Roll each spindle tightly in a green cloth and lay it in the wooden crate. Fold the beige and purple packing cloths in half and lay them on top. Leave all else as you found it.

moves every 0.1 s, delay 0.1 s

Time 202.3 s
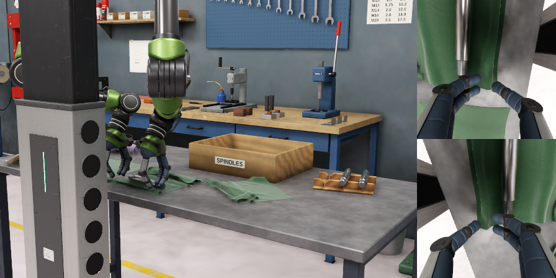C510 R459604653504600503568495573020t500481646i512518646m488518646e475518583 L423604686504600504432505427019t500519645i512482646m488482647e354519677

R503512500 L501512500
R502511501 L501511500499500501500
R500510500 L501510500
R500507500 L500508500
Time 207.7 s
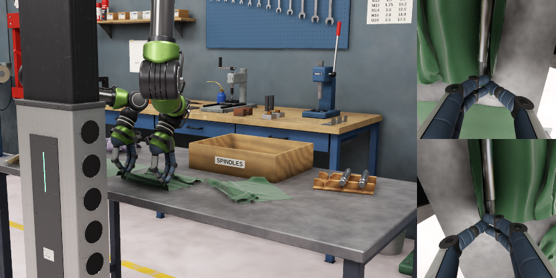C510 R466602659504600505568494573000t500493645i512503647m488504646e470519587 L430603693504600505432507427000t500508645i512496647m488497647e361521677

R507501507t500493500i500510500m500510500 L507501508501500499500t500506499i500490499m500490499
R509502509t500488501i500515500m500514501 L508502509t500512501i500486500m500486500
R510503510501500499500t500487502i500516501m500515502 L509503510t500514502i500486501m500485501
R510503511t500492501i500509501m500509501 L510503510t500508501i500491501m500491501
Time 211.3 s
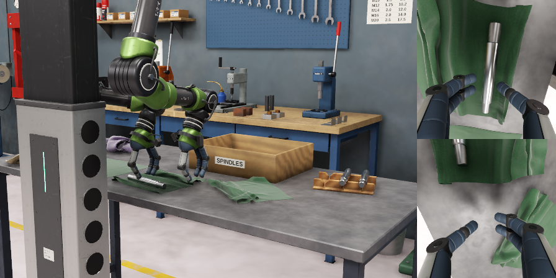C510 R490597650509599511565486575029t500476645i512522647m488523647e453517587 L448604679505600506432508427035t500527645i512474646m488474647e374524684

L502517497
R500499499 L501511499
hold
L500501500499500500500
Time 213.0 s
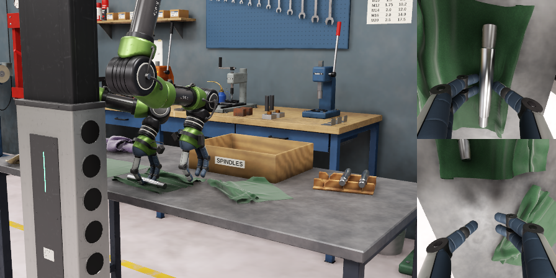C510 R491597649509599510564486575029t500476645i512522647m488523647e451517587 L449609678502600502432503427022t500519646i512479647m488480647e379524684

Lt500479490i500518493m500519493
Li500517494
hold
Lm500517494
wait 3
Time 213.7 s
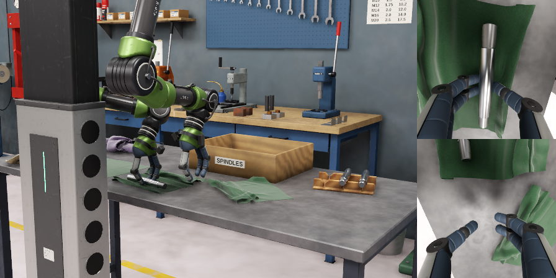C510 R491597649509599510564486575029t500476645i512522647m488523647e451517587 L449609678502600502432503427018t500517644i512481646m488482646e379524684

hold
L499498500
L500496501
L501496502
L503497504
L504500503
L502502502
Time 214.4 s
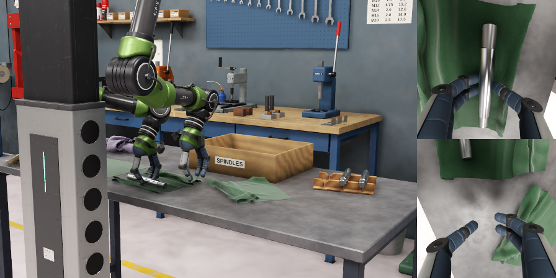C510 R491597649509599510564486575029t500476645i512522647m488523647e451517587 L449609679502600502432503427018t500517644i512481646m488482646e379524684

L501502500
hold
hold
hold
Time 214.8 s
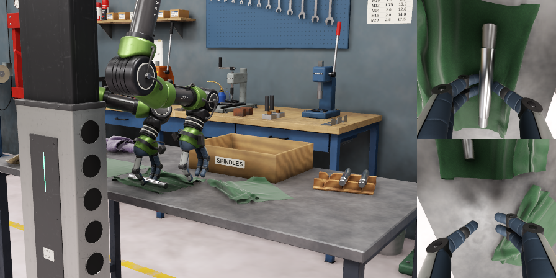C510 R491597649509599510564486575029t500476645i512522647m488523647e451517587 L450609679502600502432503427018t500517644i512481646m488482646e380524684

R499500499500499500500 L498501498
R498500497 L496501496500499500500
R496501495 L493501492500498500500
R494501493500498500500 L490501490500497500500
R493501492 L488501487500496500500
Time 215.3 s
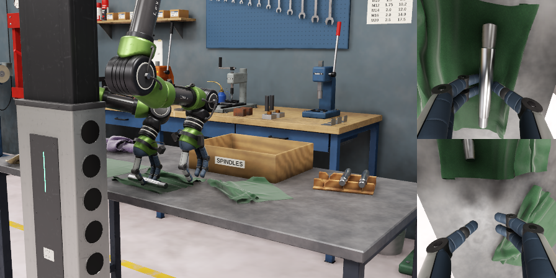C510 R491597648509599510564486576029t500476645i512522647m488523647e451516586 L449609678502600502432503426018t500517644i512481646m488482646e379524684

R492500490500497500500 L486501486500495500500
R492500490 L486501484500495500500
R492501490500498500500 L485501485500495501500
R493501491501498500500 L486501485500495500500
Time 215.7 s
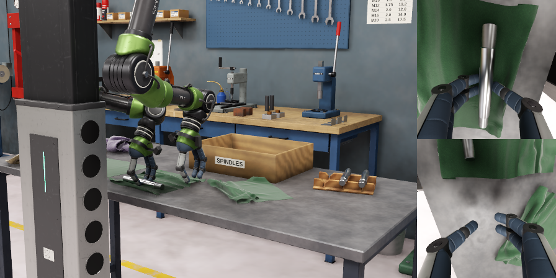C510 R489597646508599511562487577029t500476645i512522647m488523647e450515583 L446609675502600503436503424018t500517644i512481646m488482646e375524684

R493501490 L486501485
R493501490501499499500 L486501484499497500500
R493501491 L486501484
R493501491501500499500 L486501483
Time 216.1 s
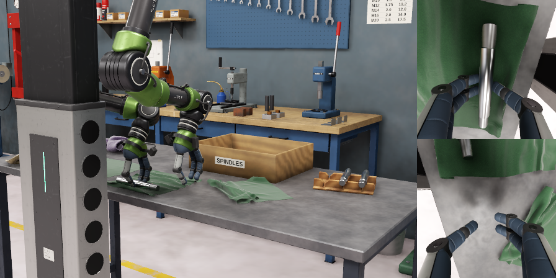C510 R486597642508599512560486579029t500476645i512522647m488523647e448513580 L442609669502600503440504420018t500517644i512481646m488482646e370523685

R493501491501500499500 L487501484500499501500
R493501492502500499500 L488501485
R494501493 L489501486500499500500
R495501494 L490501489
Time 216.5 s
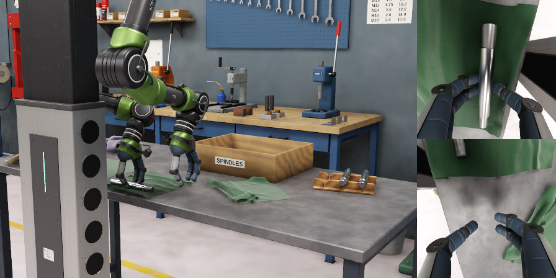C510 R484598639509599513560484578029t500476645i512522647m488523647e447511577 L438609664502600503441503420018t500517644i512481646m488482646e367523687

R496501496 L492501491
hold
L497501497
hold
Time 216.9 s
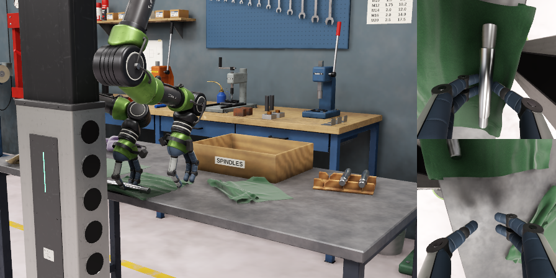C510 R483598638510599514560483578029t500476645i512522647m488523647e446510575 L436609661502600503441504419018t500517644i512481646m488482646e365523688

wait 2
L499499500
L500497501500501500500
L502496504
L504497506
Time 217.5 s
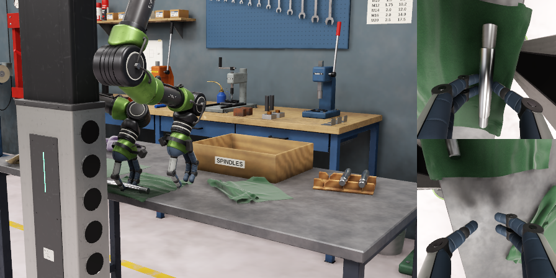C510 R483598638510599514560483578029t500476645i512522647m488523647e446510575 L435609661502600503441503420018t500517644i512481646m488482646e365523688

L505499506
L503502503
L501502500
L498501498
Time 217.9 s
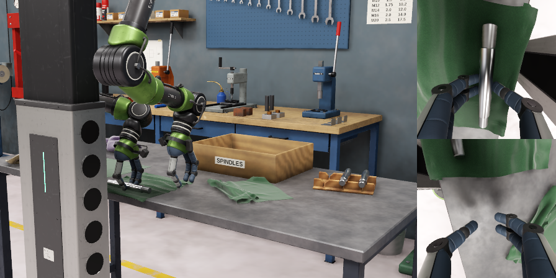C510 R483598638510599514560483578029t500476645i512522647m488523647e446510575 L436609662502600503440503420018t500517644i512481646m488482647e366523687

L496501496
L495501494
L495501494
L495501495
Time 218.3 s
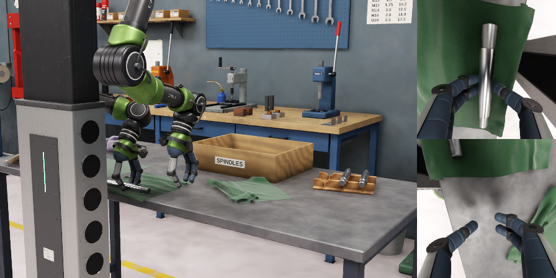C510 R483598638510599514560483578029t500476645i512522647m488523647e446510575 L436609661502600503440504420018t500517644i512481646m488482646e366523688

L496501497
L497501498
hold
hold
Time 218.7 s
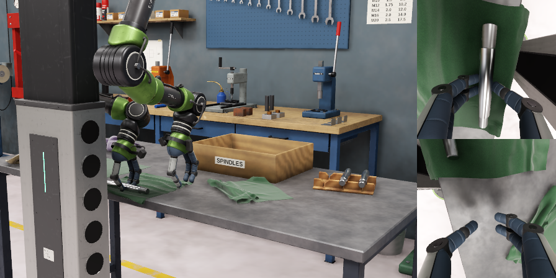C510 R483598638510599514560483578029t500476645i512522647m488523647e446510575 L435609660502600503440504420018t500517644i512481646m488482646e365522688

hold
Lt500491496i500508497m500509497
Lt500501500i500501500m500501500
Lt500501500i500499500m500499500
Lt500502500i500497500m500497500
Lt500503500i500496500m500496500
Lt500504500i500496500m500496500
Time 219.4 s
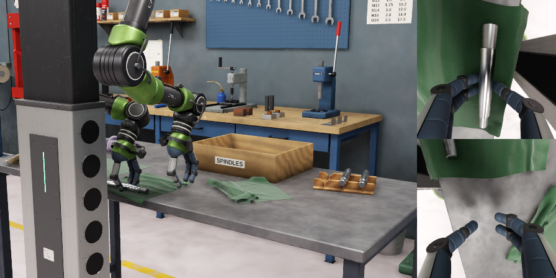C510 R483598638510599514560483578029t500476645i512522647m488523647e446510575 L435609660502600503440504420022t500519644i512479647m488480647e365522688

Lt500504500i500498500m500496500
Lt500505501m500496500
Lt500506501i500499500m500496500
Lt500507502
